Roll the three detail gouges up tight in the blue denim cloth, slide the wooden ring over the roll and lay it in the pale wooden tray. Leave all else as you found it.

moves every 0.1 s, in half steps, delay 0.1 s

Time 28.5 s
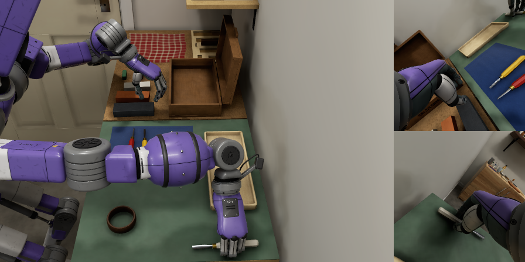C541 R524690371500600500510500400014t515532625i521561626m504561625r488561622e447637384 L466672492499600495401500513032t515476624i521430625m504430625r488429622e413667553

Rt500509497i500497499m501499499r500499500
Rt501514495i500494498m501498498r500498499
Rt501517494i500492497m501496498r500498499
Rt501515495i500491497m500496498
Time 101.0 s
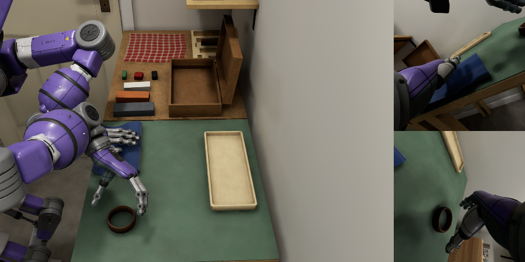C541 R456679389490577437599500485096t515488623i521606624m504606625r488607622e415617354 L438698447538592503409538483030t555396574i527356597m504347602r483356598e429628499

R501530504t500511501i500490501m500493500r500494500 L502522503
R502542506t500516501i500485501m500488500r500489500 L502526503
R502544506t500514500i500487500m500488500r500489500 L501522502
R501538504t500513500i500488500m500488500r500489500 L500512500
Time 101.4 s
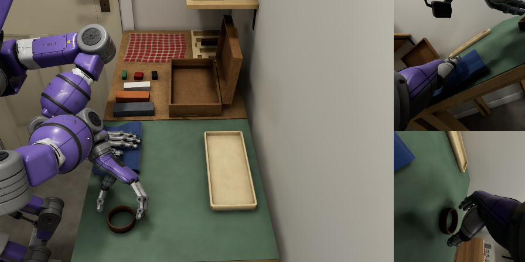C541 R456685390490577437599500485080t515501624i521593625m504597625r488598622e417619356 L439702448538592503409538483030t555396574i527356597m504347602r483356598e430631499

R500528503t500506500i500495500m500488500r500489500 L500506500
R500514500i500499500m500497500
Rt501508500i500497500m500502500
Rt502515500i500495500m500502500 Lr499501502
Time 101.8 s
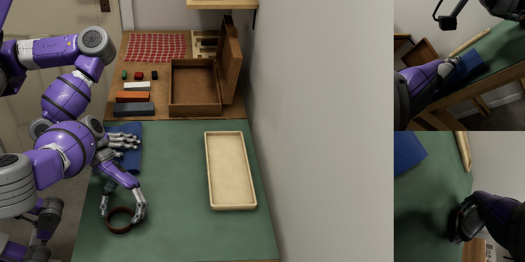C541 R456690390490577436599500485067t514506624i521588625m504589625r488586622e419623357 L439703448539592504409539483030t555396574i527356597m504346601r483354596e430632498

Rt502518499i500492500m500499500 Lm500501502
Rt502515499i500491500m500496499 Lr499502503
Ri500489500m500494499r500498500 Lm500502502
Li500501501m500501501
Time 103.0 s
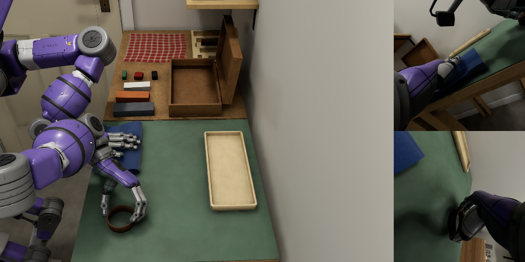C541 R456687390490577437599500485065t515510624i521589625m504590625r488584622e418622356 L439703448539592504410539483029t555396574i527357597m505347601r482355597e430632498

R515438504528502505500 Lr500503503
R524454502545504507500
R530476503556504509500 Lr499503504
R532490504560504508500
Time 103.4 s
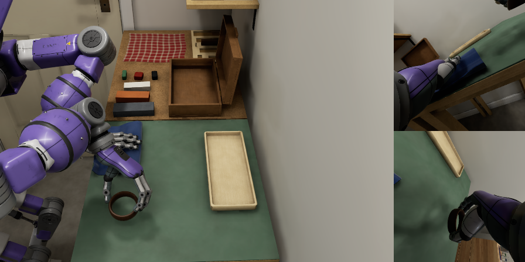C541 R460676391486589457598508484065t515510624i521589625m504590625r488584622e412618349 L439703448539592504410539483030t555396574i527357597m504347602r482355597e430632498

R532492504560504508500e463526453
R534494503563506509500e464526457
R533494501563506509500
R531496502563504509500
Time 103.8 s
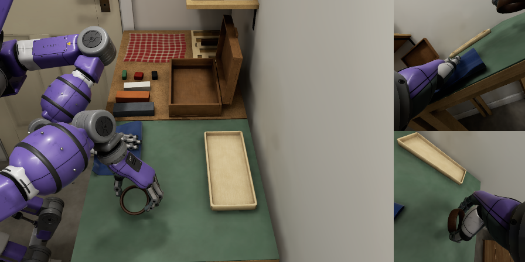C541 R466675394479598500597520487065t515510624i521589625m504590625r488584622e404624340 L439703448539592504410539483030t555396574i527357597m504347602r482355597e430632498

R532496504563504509500t500514499i499489500
R532498504560506508500 Lr500504503
R532500504561506510500
R531502505563504509500
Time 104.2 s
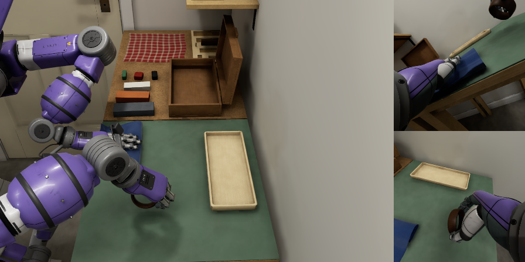C541 R473674396474587543595530495065t515510624i521588625m504590625r488584622e400632334 L439703448539592504410539483029t555396574i527357597m504347602r482355597e430632498

R532502507563504509500 Lm500501502
R532500507560506508500 Lr500503504
R529502506560506508500
R525502504550506508500e508534504
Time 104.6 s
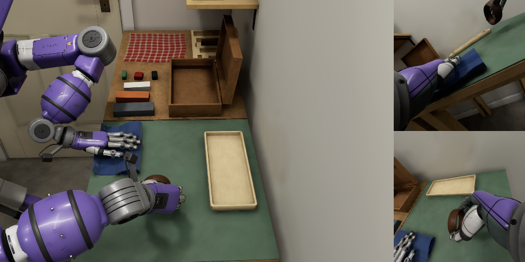C541 R479673399472558577593536507065t515510624i521588625m504590625r488584622e400641333 L439703448539592504410539483030t555396574i527357597m504346602r482355597e430632498

R518502504536504506500
R511500505520502503500
hold
hold
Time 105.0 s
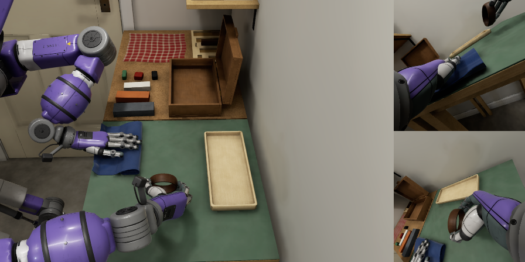C541 R483672400472538588592536514065t515510624i521588625m504590625r488584622e401647333 L439703448539592504410539483030t555396574i527357597m504346602r482355597e430632498

Lm500501501
L503504500
L518506502m500502501
L535506504
L547508503
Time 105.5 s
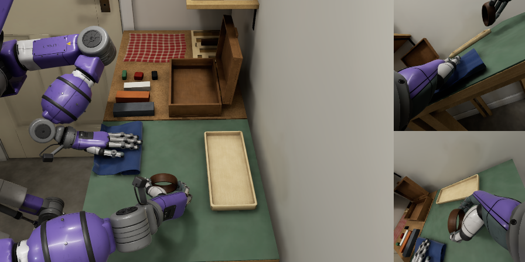C541 R483672400472538588592536514065t515510624i521588625m504590625r488584622e401647334 L441703448539592504410539483029t555396574i527357597m504348603r482355597e430632500

L552508504m500499499r501504505
L554506503
L552504504r501502503
R500500500 L552506504
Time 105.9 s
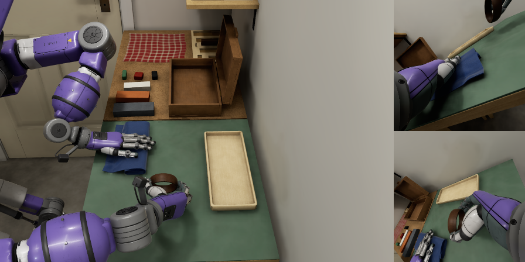C541 R483672400472538588592536514065t515510624i521588625m504590625r488584622e401647334 L450704448539592504409539483029t555396574i527357597m504347602r483357600e429632504

L552506504r500499500
L554506503t501501501r500499499
L552502504r499498497
L535482504t501501502r499497496
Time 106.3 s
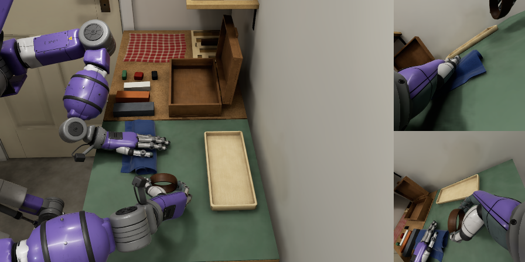C541 R482672400472538588592536514065t515510624i521588625m504590625r488584622e401647333 L462704449539592503409538483029t555396573i527357597m504347602r483357601e428632508

L508466501
L465464496r500497496
L431474493t499499500
L426482494
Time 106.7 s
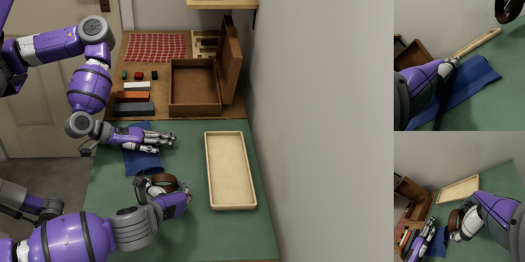C541 R483672400472538588592536514065t515510624i521588625m504590625r488584622e401647333 L463699449538592503409538483030t556397575i527357597m504347602r482357600e428629510

L443490497t501500499
L467496499t499499500
L487498499t500500499
hold
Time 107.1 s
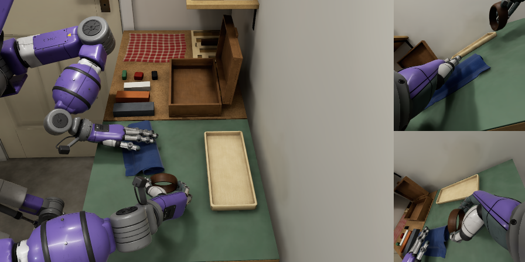C541 R483672400472538588592536514065t515510624i521588625m504590625r488584622e401647333 L451696448538592503409538483030t557396575i527357597m504347602r483358601e428630508

Lt500500499
Rt499514499m501496500 L502502499t500500501e500494497
L502512496498492501500t499500501e504504482
L505522494497486500500
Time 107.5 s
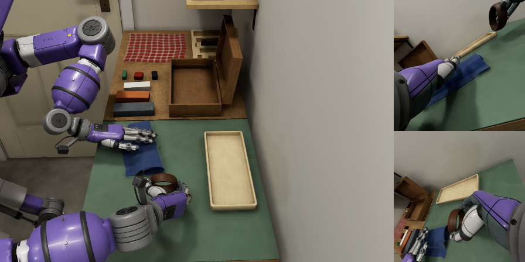C541 R483672400472538588592536514065t514510624i521588625m504590625r488584622e401647334 L450696448538592503409538483029t556396574i527357597m504347602r483358601e428629507

L505532494497486500500
L504528495499490498500
Rt502514499 L499520498
Lr499498497
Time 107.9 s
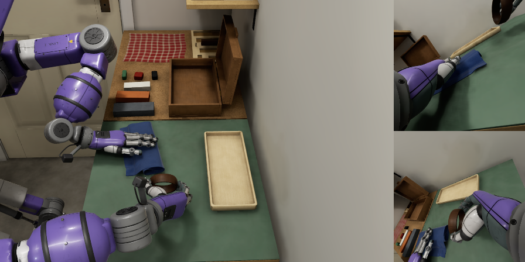C541 R483672400472538588592536514065t513510624i521588625m505591625r488584622e401647333 L451702447538592505411538474029t555396575i527357597m504347602r483356599e430634503

Lr499499498
L501504502r498499498
L504504502r498499497
L516506505r498499497
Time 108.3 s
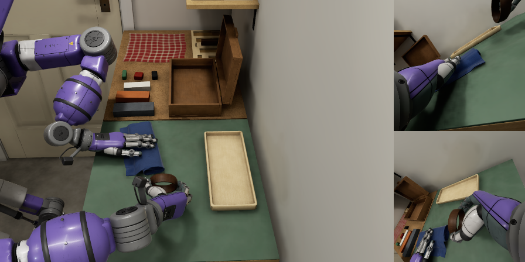C541 R483672400472538588592536514065t514510624i521588625m505591625r488584622e401647333 L451702447539592506412539474029t555396575i527357597m504347602r483354597e430635502

L531506509r498499497
Rt503514499 L544508513r498499497
L547506513r498499496
L547506513r499498495
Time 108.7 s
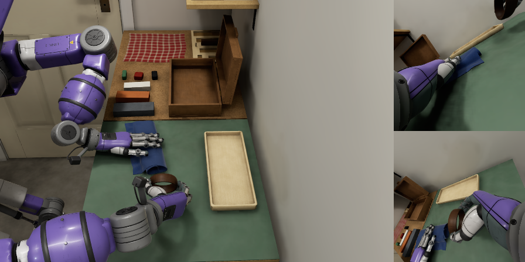C541 R483672400472538588592536514065t514510624i521588625m505591625r488584622e401647333 L457703449539592506412539474029t555396575i527357597m504347602r482353595e429635505

L549506514r500499497
L551506515t501500500r501502503
L549506514r501504506
L547502513r501502504
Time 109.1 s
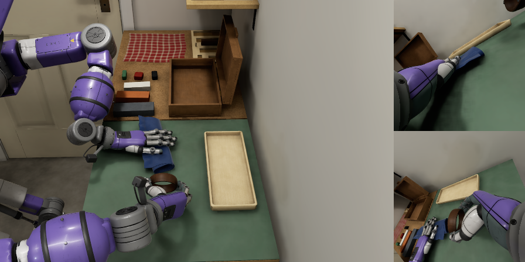C541 R482672400472538588592536514065t515509624i521588625m505590625r488584622e401647333 L467704451538592506412538474029t555396574i527357597m504347602r481352592e429635509

L541496512r501501502
L527474507
L511452502500500503500t500501501
Rt500515499 L502438506500500510500
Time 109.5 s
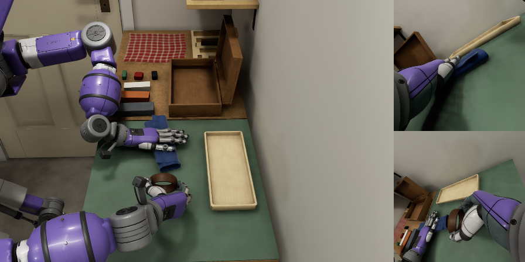C541 R483672400472538588592536514065t515509624i521588625m505590625r488584622e401647333 L475702453538592505411538474029t556396574i527357597m504347602r482354597e428635512

L500436510500500520500
L502438513498500528500t500499500
L503444518498500531500
L504448519497502534500
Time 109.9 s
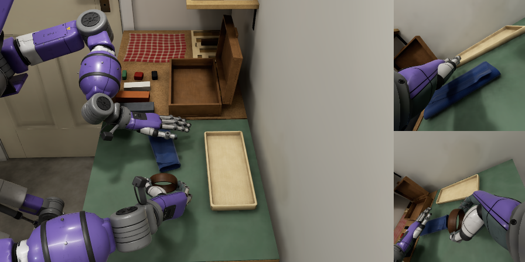C541 R483672400472538588592536514065t515510624i521588625m505590625r488584622e401647333 L475690455526596505407526474030t556397575i527357597m504347602r482355597e425627517

L503452518497502534500
L502462513497502527500t498499500
L503472510498500518500t499499500
L500486507500500510500t498499500
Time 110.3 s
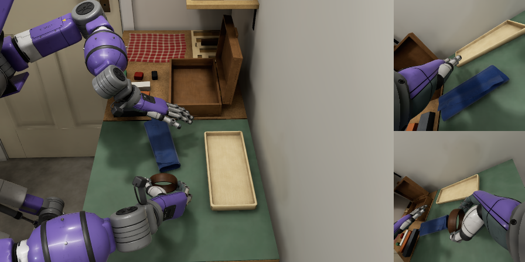C541 R483672400472538588592536514065t515510624i521588625m505590625r488584622e401647333 L475680459504600503403504475030t557397574i527357597m504347602r482355597e422622521

Lt501500500
hold
Lt500501500
Lt501500500
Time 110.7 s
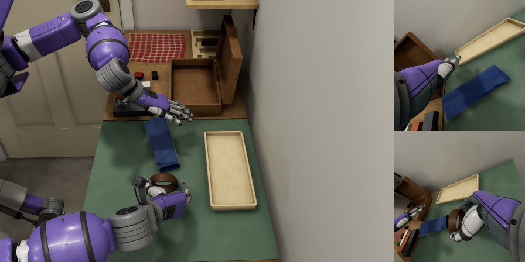C541 R483672400472538588592536514065t515510624i521588625m505590625r488584622e401647333 L475678460499600503403500475029t557396574i527357597m504347602r482355597e422621522

Lt499500500
hold
hold
hold
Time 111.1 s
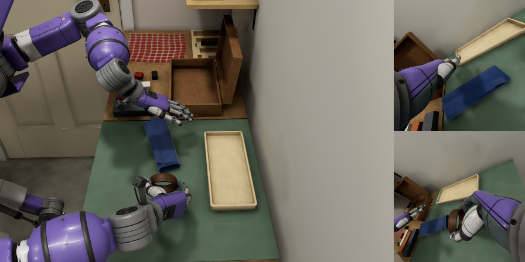C541 R483672400472538588592536514065t515510624i521588625m505590625r488584622e401647333 L475678460499600503403500475029t556396574i527357597m504347602r482355597e422621522

Lt510507504i499504505m500502502r500501501
Lt523532520i497515515m500512511r501506506
Lt514562538i496525521m500526518r502512512
Lt481586546i495532521m500534517r504523517
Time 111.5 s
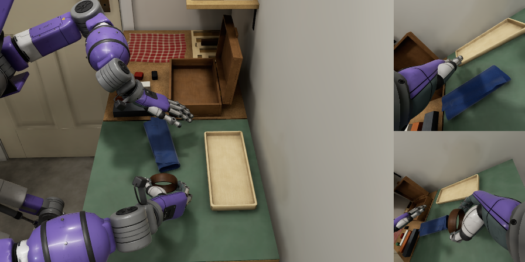C541 R483672400472538588592536514065t515510624i521588625m505590625r488584622e401647333 L475678460499600503403500475033t566404579i526361603m504350605r483356599e422621522

Lt442588532m500530513r504532519
Lt449556515i498514506m500520506
Lt464532500m500512503r501515506
hold
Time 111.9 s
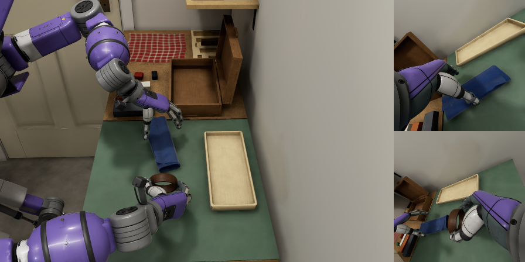C541 R483672400472538588592536514065t515510624i521588625m505590625r488584622e401647333 L475678460499600503403500475095t530500626i521393623m504387625r487388620e422621522

Lt493506498
hold
L500502500t498496501i500508502m500503500r500503500
L503508500500500503500i500509502m500505500r500506500
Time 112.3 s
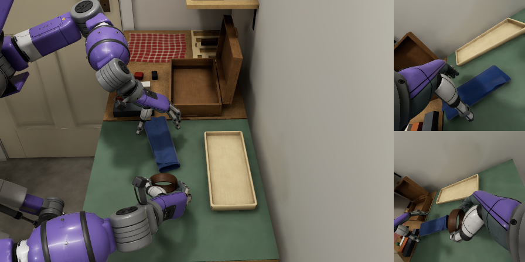C541 R483672400472538588592536514065t515510624i521588625m505590625r488584622e401647333 L475678460499600503403500475096t516512623i521394624m504393625r487393621e422621522

L504516502500500507500
L505524504498502511500t500494500m500505500r500505500
L506528505497502512500m500505500r500505500
L505528506497502510500m500505500
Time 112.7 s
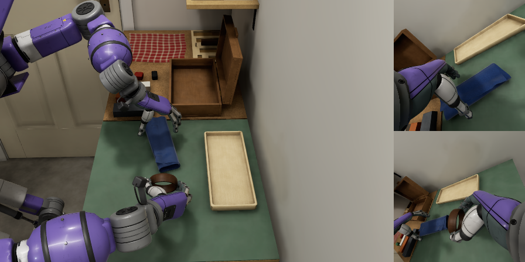C541 R483672400472538588592536514065t515510624i521588625m505590625r488584622e401647333 L475681460495600503403496475091t515506625i521403626m504399625r487399621e422623522

L504526505497502507500t500498501i500502500m500501500
L501522502t499500500i500501500m499502500
L500518500
L500516500e502502496
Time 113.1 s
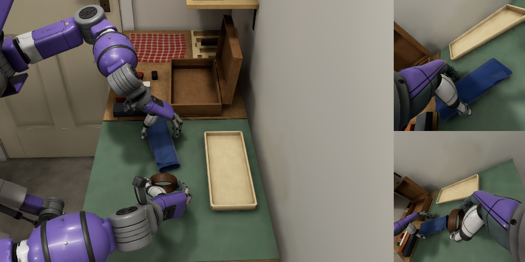C541 R483672400472538588592536514065t515510624i521588625m505590625r488584622e401647333 L476687461489599501403490476084t515502625i521405626m504403625r487403621e423627522

L500514500
hold
L500502500
hold
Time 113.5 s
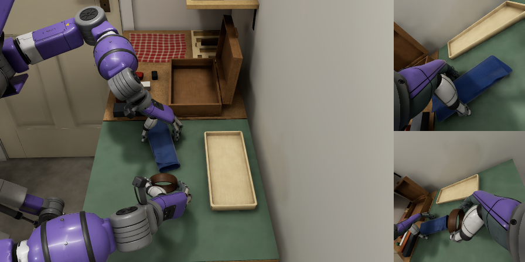C541 R483672400472538588592536514065t515510624i521588625m505590625r488584622e401647333 L476689461489599501403490476084t514503624i521404626m504404625r487403621e423627522

hold
L500502500t501495500i500503500m500505500r500506500
L500504500
Lt500495500i500503500r500506500
L500504500t500495500i500504500m500505500r500506500
L500506500t500495500m500505500r500505500
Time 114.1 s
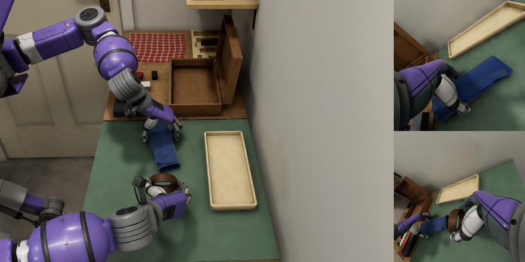C541 R483672400472538588592536514065t515510624i521588625m505590625r488584622e401647333 L476689461490599501403490476076t515498624i521406626m504408625r487409621e423628522

Lt500495500i500505500m500505500r500505500
L497506500t500495500i500505500m500505500r500505500
Lt500495500i500506500m500505500r500505500
Li500506500m500505500r500505500
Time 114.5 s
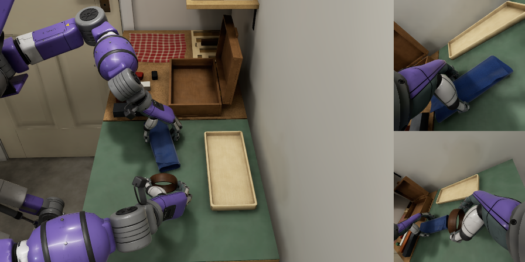C541 R483672400472538588592536514065t515510624i521588625m505590625r488584622e401647333 L476689461490600501403491476067t515493624i521407625m504414625r487415621e423628522

Lt500496500i500507500m500505500r500505500
Lt500496500i500507501m500505500r500505500
Lt500496500i500507501m500505500r500505500
Rt502515499m499496500 Lt500496500i501507501m500505500r500505500
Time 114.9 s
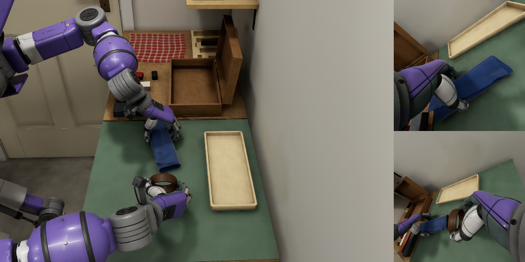C541 R483672400472538588592536514065t515510624i521588625m505590625r488584622e401647333 L476689461490600501403491476058t515489624i520411625m504420625r487421621e423628522

Lt500496500i501505500m500505500r500505500
Lt500496500m500505500r500505500
Lt500496500i500504500m500506500r500505500
Li500505500r500505500
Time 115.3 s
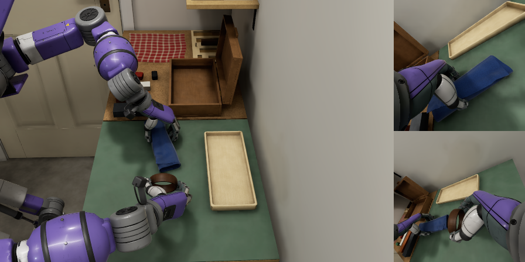C541 R483672400472538588592536514065t515510624i521588625m504590625r488584622e401647333 L476689461490600501403491476052t515486624i521414625m504425626r487427621e423628522

Lt500495500m500506499r500505500
Lt500499500i500505500m500502499r500505500
Lt500499500i500505500r500505500
Li500505500r500506500
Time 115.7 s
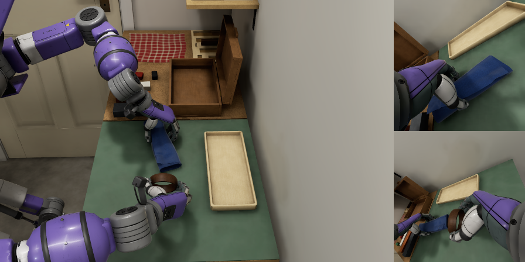C541 R483672400472538588592536514065t515510624i521588625m504590625r488584622e401647333 L476689461490600501403491476051t515487625i521417625m503426626r487431622e423628522

Lt500499500i500505500r500506500
Rt500514499m501496500 Li500505500r500507499
Li500505500r501507499
Li500505500r501507499
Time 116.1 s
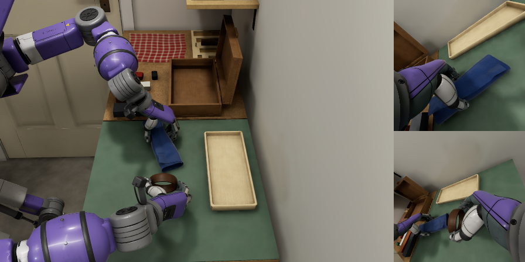C541 R483672400472538588592536514065t515510624i521588625m504590626r488584622e401647333 L476689461490599501403490476050t516489625i521421625m503427625r487435622e423628522

Lt499498500i500505500r501502499
Li500505500
Li500505500
Li500505500
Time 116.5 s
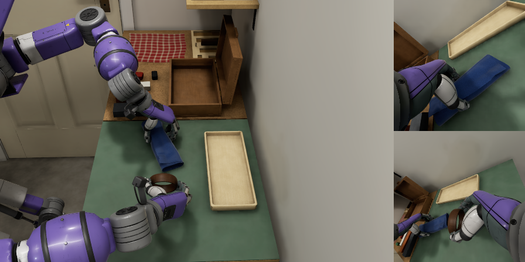C541 R483672400472538588592536514065t515510624i521588625m504590626r488584622e401647333 L476690461490599501403490476050t516491625i521424626m503427625r487436622e423628522

L497506500501500502500i500506500r500501500
hold
Li500507500
Li500508499
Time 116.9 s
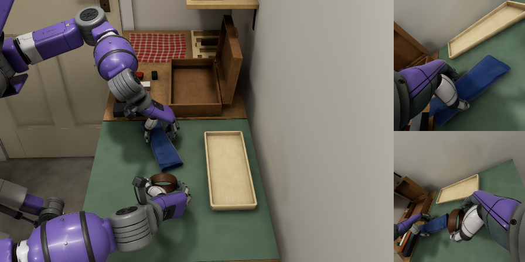C541 R483672400472538588592536514065t515510624i521588625m504590626r488584622e401647333 L476689461490599501403491476050t516491625i521425626m503427625r487435622e423628522

hold
Li500509499
Lt499497500
Li500503499r500499499
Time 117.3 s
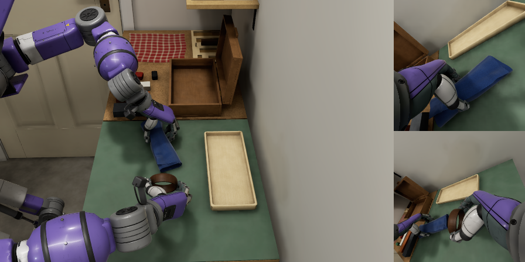C541 R483672400472538588592536514065t515510624i521588625m504590626r488584622e401647333 L476690461490599501403491476050t516492625i521427626m503427625r487435622e423628522

Lt500489499i500506498m501502499
Lt500482499i499509498m501504499
Lt501478498i499512498m500505499r500502500
Lm500504499
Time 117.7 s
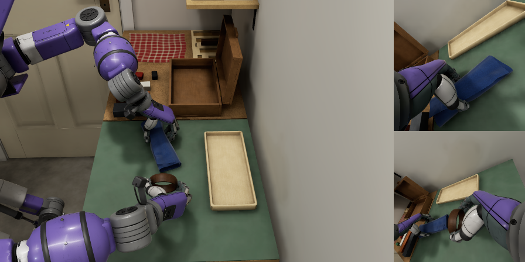C541 R482672400472538588592536514065t515510624i521588625m504590626r488584622e401647333 L476690461490599501403490476046t515490625i521428626m504429625r487434621e423628522

Lt501483497i500511498m500506499
Lt501486497i500511498m500506500r500502499
Lt501489497i500510498m500506500r500502499
Lt500491498i500509498m500506500
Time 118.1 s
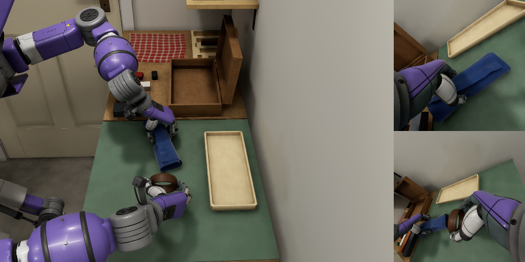C541 R483672400472538588592536514065t515510624i521588625m504590626r488584622e401647333 L476690461489599502403490476018t516471622i521439624m504436624r487437621e423628522

Lt501491498i500510498m500505499
Lt501490498m500505499
Lt501489498i499511497m500505499
L500502500t501488497m500505499
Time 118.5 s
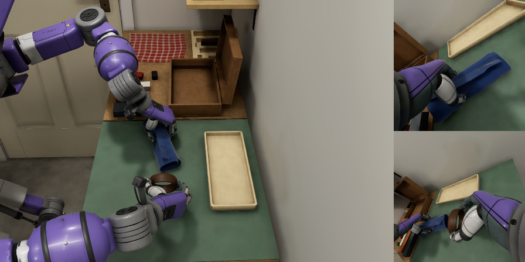C541 R483672400472538588592536514065t515510624i521588625m504590626r488584622e401647333 L476690461489599502403490476017t516472623i521440625m504440624r487438621e423628522

Lt501487497i499511497
Li500511497m500505499
Li500512497
Lt501485496i500512496m501506498
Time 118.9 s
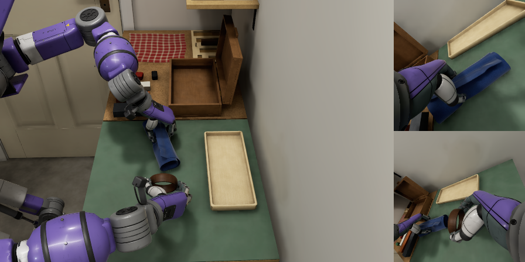C541 R483672400472538588592536514065t515510624i521588625m504590626r488584622e401647333 L476690461489599502403490476016t515472623i521441626m504441625r487438621e423628522

Li499512496
Li499512496
Lm500506498
hold
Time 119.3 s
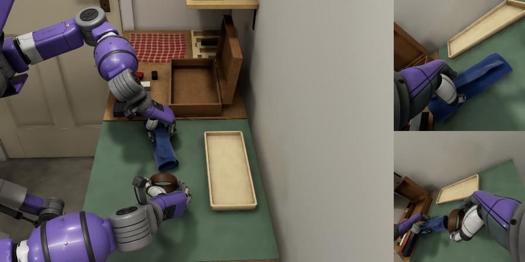C541 R483672400472538588592536514065t515510624i521588625m504590626r488584622e401647333 L476690461489599501403490476016t515472624i521442626m504441625r487438621e423628522

Lt501484496i499513496m500507498
Lt501483496
hold
Lt501482495i499513495m500507497
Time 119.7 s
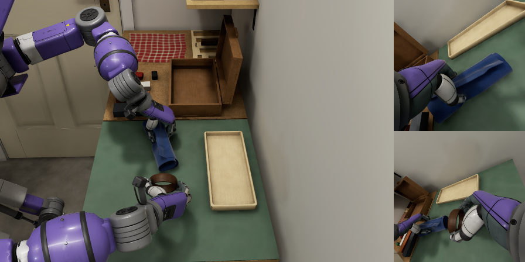C541 R483672400472538588592536514065t515510624i521588625m504590626r488584622e401647333 L476690461489599501403490476015t515473624i521443626m504442626r487438621e423628522

Li499514495m500508497
hold
hold
Lt502481495
